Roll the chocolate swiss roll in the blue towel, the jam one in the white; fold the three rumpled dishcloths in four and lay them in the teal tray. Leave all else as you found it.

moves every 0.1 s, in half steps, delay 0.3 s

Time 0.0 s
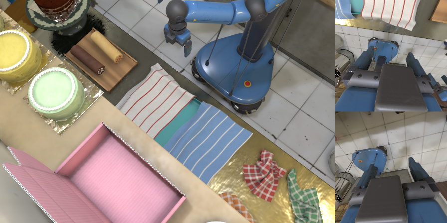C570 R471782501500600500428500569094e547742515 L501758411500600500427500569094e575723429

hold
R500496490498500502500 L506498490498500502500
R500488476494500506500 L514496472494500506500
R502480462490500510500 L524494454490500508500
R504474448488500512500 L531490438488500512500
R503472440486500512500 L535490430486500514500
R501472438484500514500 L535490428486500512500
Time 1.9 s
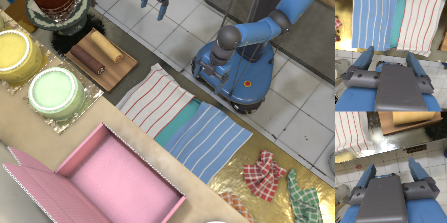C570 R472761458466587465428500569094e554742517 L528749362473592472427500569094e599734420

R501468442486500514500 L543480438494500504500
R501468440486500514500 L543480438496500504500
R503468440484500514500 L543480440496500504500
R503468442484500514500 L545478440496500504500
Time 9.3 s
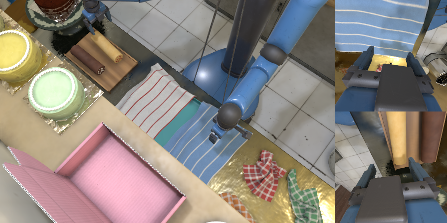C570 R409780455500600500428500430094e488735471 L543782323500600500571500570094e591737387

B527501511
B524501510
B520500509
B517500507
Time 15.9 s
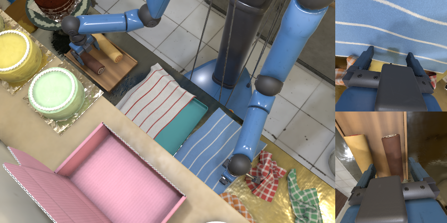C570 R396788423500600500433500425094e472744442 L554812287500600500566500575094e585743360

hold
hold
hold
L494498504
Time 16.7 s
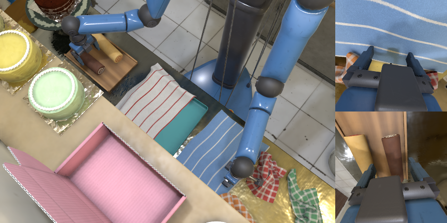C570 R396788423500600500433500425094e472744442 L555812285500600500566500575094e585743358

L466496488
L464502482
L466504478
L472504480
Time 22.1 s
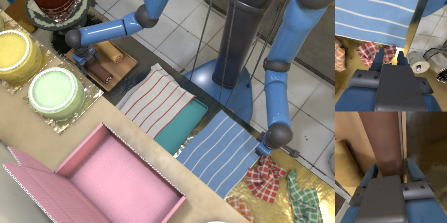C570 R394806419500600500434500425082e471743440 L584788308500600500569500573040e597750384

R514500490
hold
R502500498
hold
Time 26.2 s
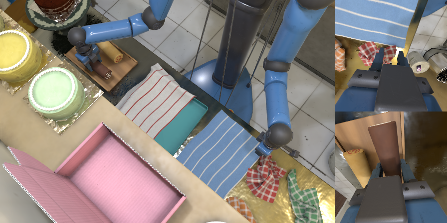C570 R401794414500600500435500424051e476745440 L584788308500600500569500573040e597750384

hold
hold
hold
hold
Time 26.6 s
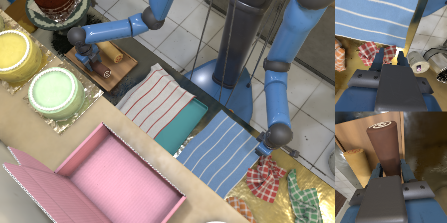C570 R401794413500600500435500424051e476745440 L584788308500600500569500573040e597750384

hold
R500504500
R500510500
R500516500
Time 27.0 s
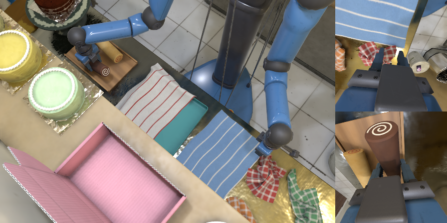C570 R401794413500600500435500424051e476745440 L584788308500600500569500573040e597750384

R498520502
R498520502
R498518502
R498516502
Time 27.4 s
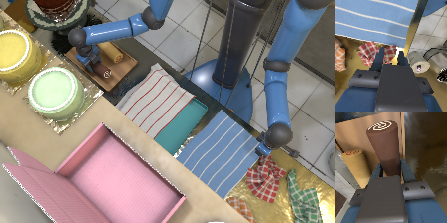C570 R401797413500600500435500424051e476745440 L584788308500600500569500573040e597750384

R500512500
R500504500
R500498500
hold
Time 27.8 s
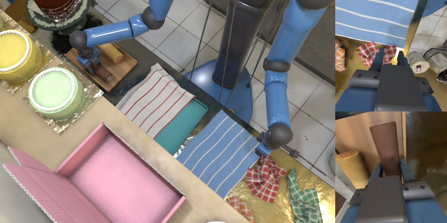C570 R401801414500600500435500424051e476745440 L584788308500600500569500573040e597750384

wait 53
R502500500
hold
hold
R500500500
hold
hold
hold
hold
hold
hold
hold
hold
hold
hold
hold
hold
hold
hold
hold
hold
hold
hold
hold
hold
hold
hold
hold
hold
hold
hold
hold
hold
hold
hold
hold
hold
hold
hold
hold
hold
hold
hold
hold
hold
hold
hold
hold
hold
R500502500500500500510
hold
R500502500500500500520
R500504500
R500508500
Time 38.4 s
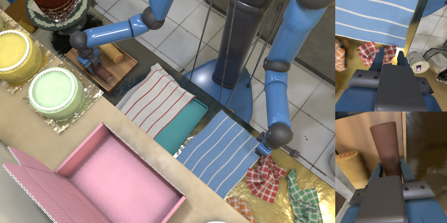C570 R401801414500600500435500424051e476745440 L584788308500600500569500573040e597750384

R500512500
R500516500
R500518500
R498518502
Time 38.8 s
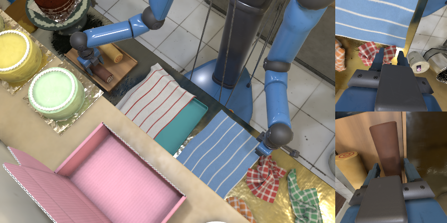C570 R401802414500600500435500424071e476745440 L584788308500600500569500573040e597750384

R498516500
R500510500
R500504500
hold
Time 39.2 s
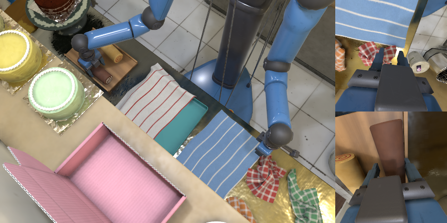C570 R400806414500600500435500424071e476745440 L584788308500600500569500573040e597750384

hold
R500500500500500500497
hold
hold
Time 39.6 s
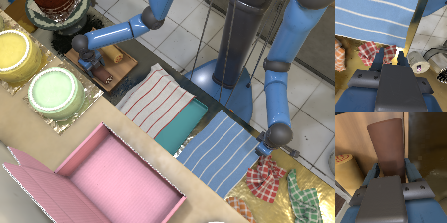C570 R400807414500600500435500424071e476745440 L584788308500600500569500573040e597750384

R500500500500500500497
hold
R500500502500500500497
hold
R500500500500500500497
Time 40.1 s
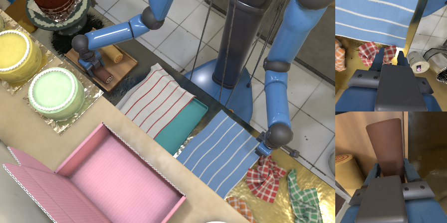C570 R400807414500600500435500424066e476745440 L584788308500600500569500573040e597750384

hold
R500500500500500500497
hold
R500500500500500500497
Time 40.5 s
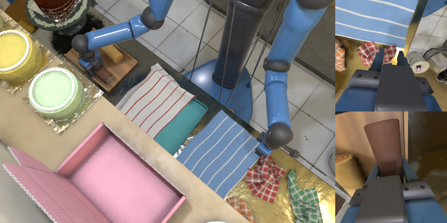C570 R400807414500600500435500424060e476745440 L584788308500600500569500573040e597750384

hold
hold
R500500500500500500497
hold
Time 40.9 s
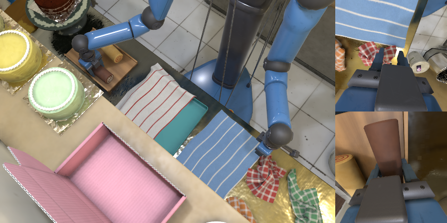C570 R400807414500600500435500424057e476745440 L584788308500600500569500573040e597750384

hold
R502492502500500500497
R502484502
R500474500
R500466500500500500497
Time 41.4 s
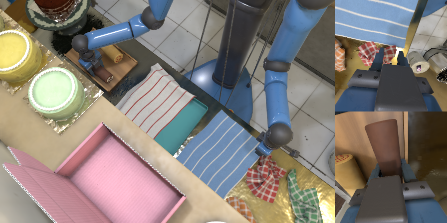C570 R400807414500600500435500424054e476745440 L584788308500600500569500573040e597750384

R502462500
R502464500
R502468500500500500497
R500472500
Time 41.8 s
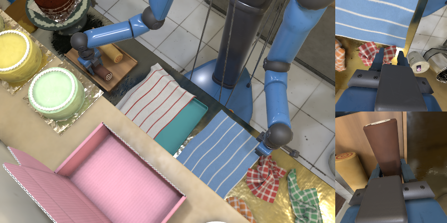C570 R401803414500600500435500424051e476745440 L584788308500600500569500573040e597750384

R500478500
R500484500
R500490500
R500496502500500500497
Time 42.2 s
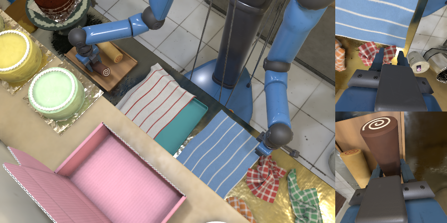C570 R401796414500600500435500424050e476745440 L584788308500600500569500573040e597750384

R502498502
hold
R500500500
R500504500
